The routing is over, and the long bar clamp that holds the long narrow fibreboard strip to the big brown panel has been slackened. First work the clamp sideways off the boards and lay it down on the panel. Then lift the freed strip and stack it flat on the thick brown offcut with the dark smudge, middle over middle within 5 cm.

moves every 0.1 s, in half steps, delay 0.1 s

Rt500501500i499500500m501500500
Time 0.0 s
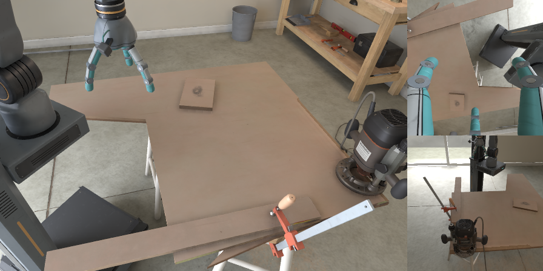C542 R454594405500600500413500549142t500418647i571541647m429541647e380518430

R502500500498496502500t500512500i490494500m510494500
R507504497497492506500
R516510493492480511500t500510499i491495499m509495499
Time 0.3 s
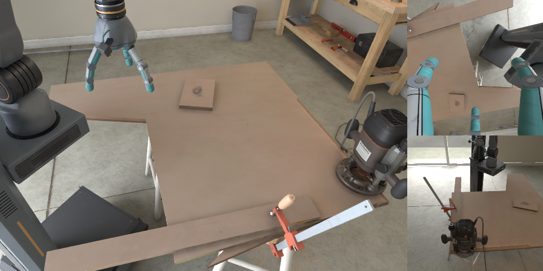C542 R454594405500600500413500548133t500425647i565537647m435537647e381518430

R525518486487468518500t500507499i491495499m509495499
R534526480481454525500t500506500i490495500m510495500
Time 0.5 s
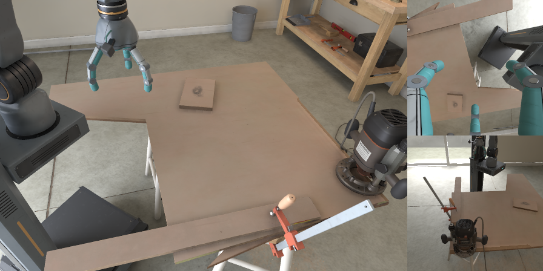C542 R456595404495600496409497541118t500432646i558534647m442534647e385519429

R543532477478444531500t500505500i490494500m510494500
R550536473475438534500t500506500i489494500m511494500
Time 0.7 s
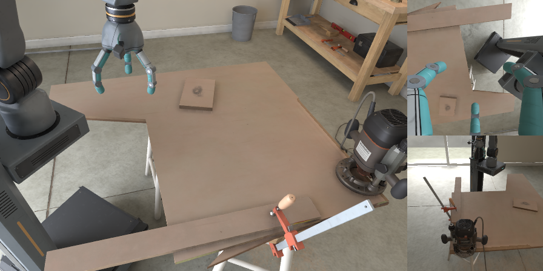C542 R458597402490599492405493532109t500435647i553531647m447531647e391521428

R552538471473436536500t500507500i490494500m510494500
R554538471473434538500t500508500i490494500m510494500
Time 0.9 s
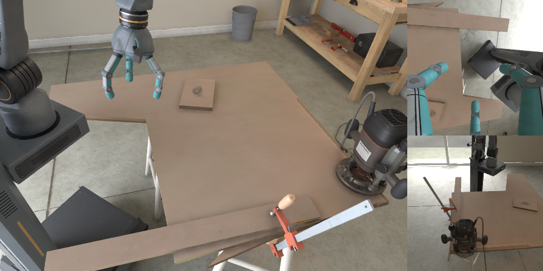C542 R462600400483597483402485515097t500439646i547527647m453527647e399524428

R554538471472434540500t500508500i490494500m510494500
R556536472474434540500t500509500i496497500m504497500
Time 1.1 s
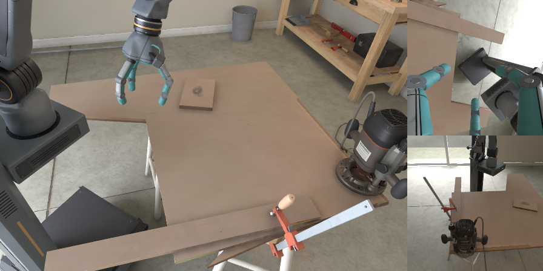C542 R467604396475592469404473495082t500445647i540523647m460523647e407527428

R558536472474436542500t500509500i496498500m504498500
R558536470474436542500t500511500i498499500m502499500
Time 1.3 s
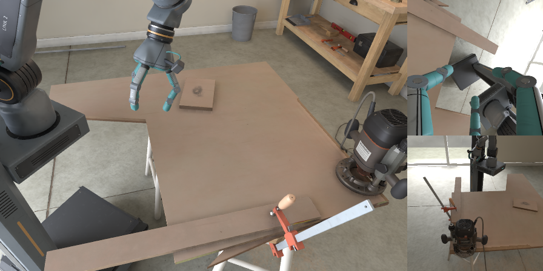C542 R471606393471586458410461480075t500451647i538522647m462522647e414531429

R560534470474436542500t500503500i493496499m507496499
R560532470474436542500t500511498i482490495m518490495
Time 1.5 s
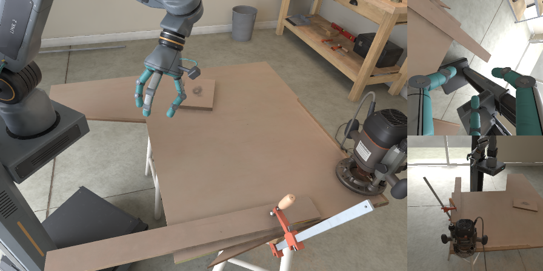C542 R476609390470579447420449468068t500456647i535520646m465520646e420535430

R560532470474438544500t500504499i495497499m505497499
R562532473474438544500t500502500i505503501m495503501
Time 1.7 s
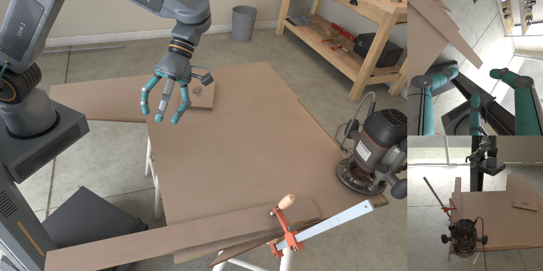C542 R481612387471572437434437459049t500461645i525515644m475515644e426539432

R564530471473438546500
R566528472473438546500t500498501
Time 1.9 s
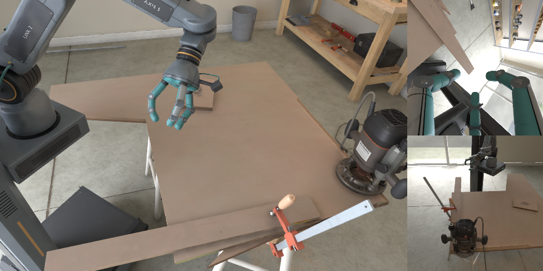C542 R485614385473566430446429455058t500460646i531518646m469518646e430543433

R566528472473440546500
R568528472475440548500
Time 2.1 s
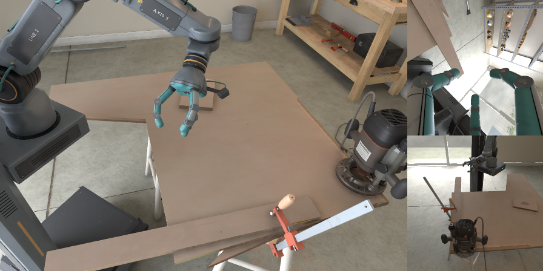C542 R492616382479555419469418452065t500459646i535520646m465520646e434547434

R568526472475440548500
R570526472474440550500m499500500
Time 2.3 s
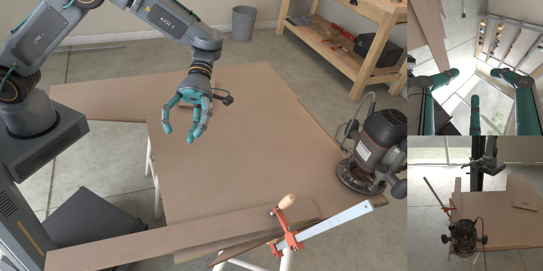C542 R498618379486547413489412454066t500459647i535520646m465520646e438550435

R568524472472442550500i501500500
R570524472472442550500
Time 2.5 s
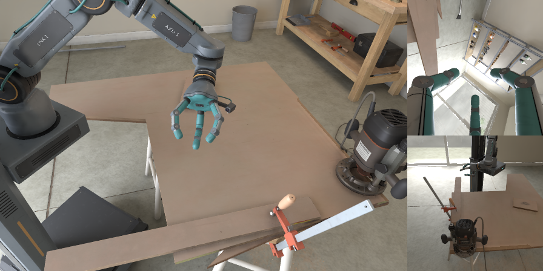C542 R502620377492541409504409459066t500459647i535520646m465520646e440554435

R570524472472442550500
R573522471474442550500
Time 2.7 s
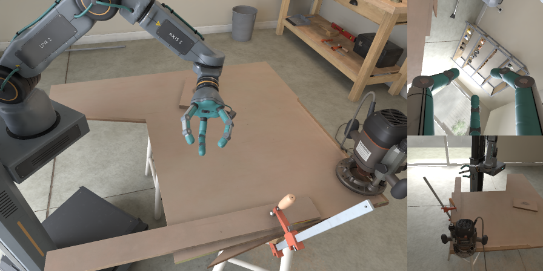C542 R508622375502534406523408468066t500459647i536520646m464520646e442556434

R573524471474442550500
R573522471472444550500
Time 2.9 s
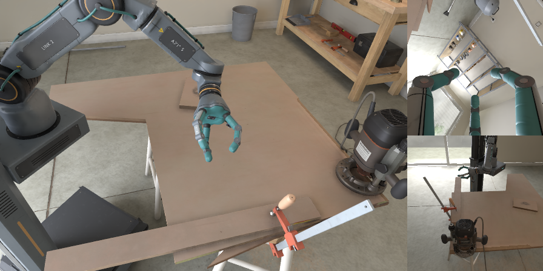C542 R514623372512528405540411479066t500459647i536520646m464520646e444559433

R573522471472444552500
R573522469472444552500
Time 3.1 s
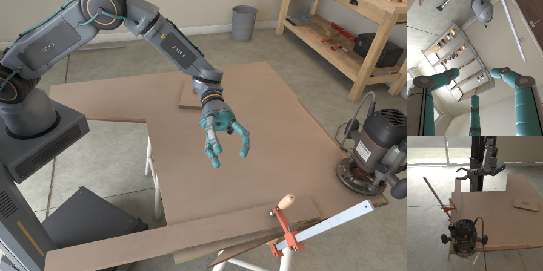C542 R521625369523524406555417493066t500459647i536520646m464520646e445561431

R575522469472444552500
R573522467472444552500
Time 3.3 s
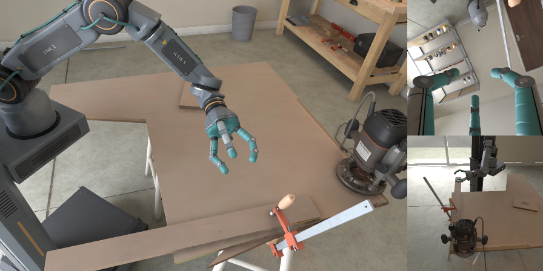C542 R529628366537521410569429512066t500459647i536520646m464520646e446562428

R575522467470444551500
R576522463470444551500
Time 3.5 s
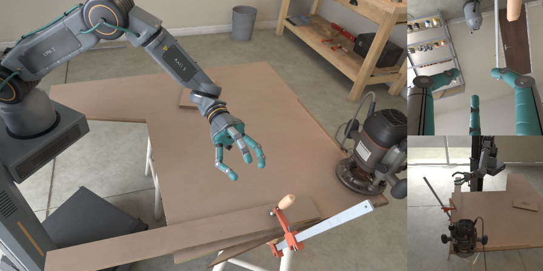C542 R535629364548520415576441528066t500459647i536520646m464520646e447564425

R579524460471446549500
R582524454471450548500
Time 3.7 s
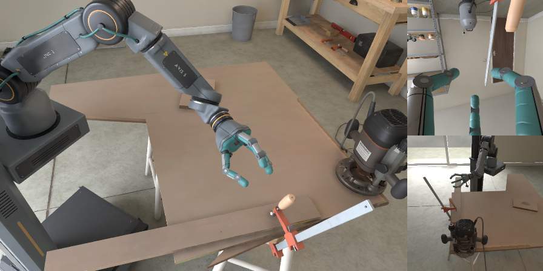C542 R540631361555521419578452540066t500459647i536520646m464520646e448566421

R585526447474454542500
R584526444479462535500
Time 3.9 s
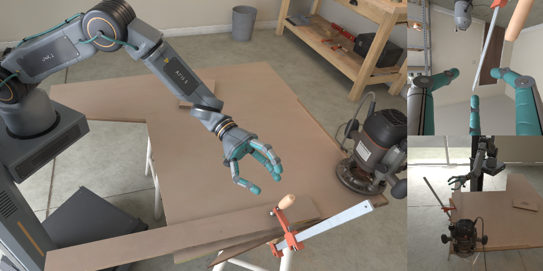C542 R549634357564524427576469557066t500459647i536520646m464520646e449570416

R575524445485472524500
R559516454491482515500
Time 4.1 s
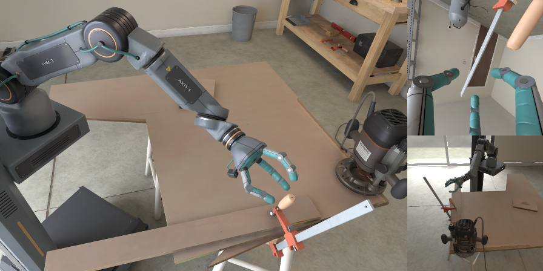C542 R556637352569526432573479565066t500459647i536520646m464520646e450575412

R543510463
R525504476
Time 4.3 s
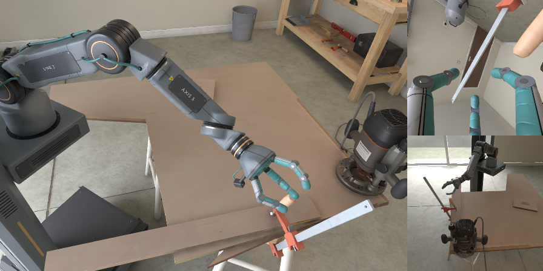C542 R559638350570527434571482568066t500459647i536520646m464520646e452580409

hold
hold
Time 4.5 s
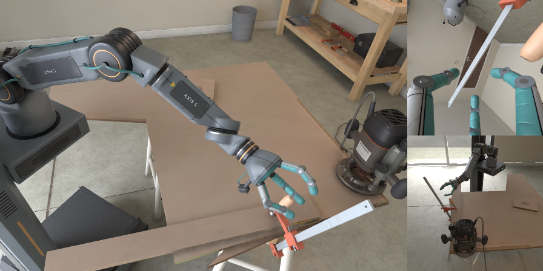C542 R561639347570527434571482568066t500459647i536520646m464520646e452582408

hold
R500496502
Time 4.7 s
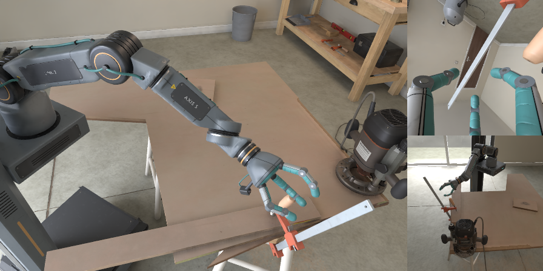C542 R562639347571527434571482569066t500459647i536520646m464520646e452582408

hold
R500498500
R507500495
R515504484
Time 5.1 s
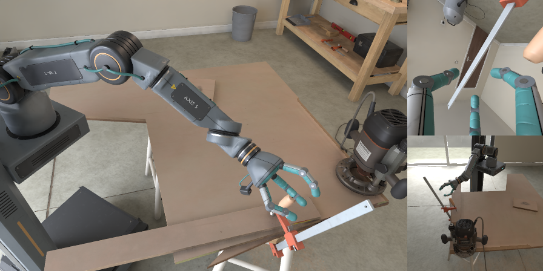C542 R562639347571527435571482569066t500459647i536520646m464520646e452582408

R530510471
R541514457500502500500
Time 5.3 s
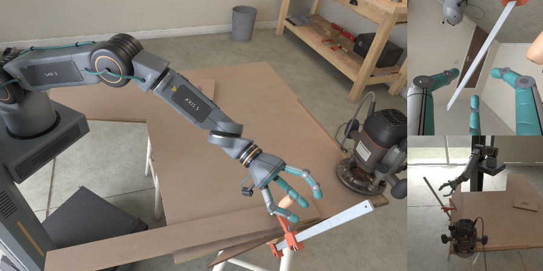C542 R564639345570527434571482568066t500459647i536520646m464520646e453586407

R544518449
R540516450
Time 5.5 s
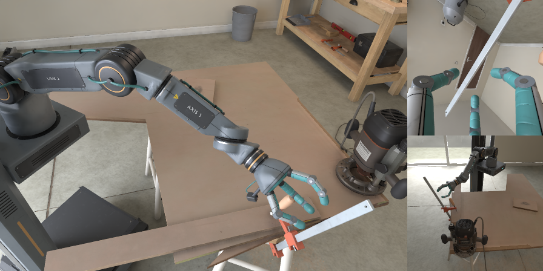C542 R568641341570527434571482568066t500459647i536520646m464520646e455593405

R528512460
R515506474
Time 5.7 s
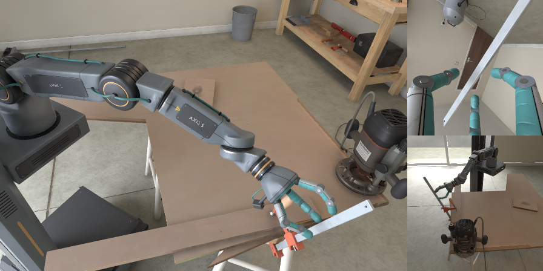C542 R571643336570527434571482568066t500459647i536520646m464520646e456602403

R506502487
R501500494
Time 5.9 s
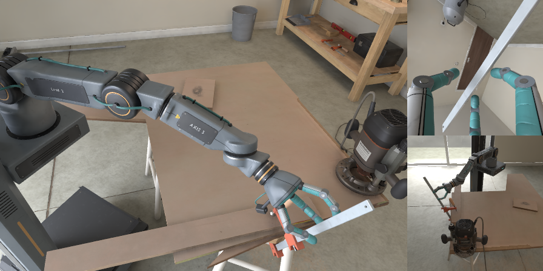C542 R571643335570527434571482568066t500459647i536520646m464520646e456605403

hold
hold
